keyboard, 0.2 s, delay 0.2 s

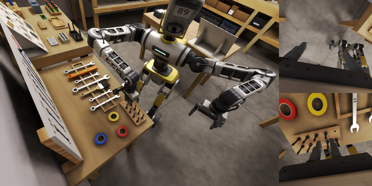R 31 657 431, 0 100 0, -64 0 77, 26. L 413 549 280, 0 100 0, -82 0 58, 110. Base. Camera 760, 12 79 60, 99 -16 0

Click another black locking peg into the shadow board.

R> f7 w1
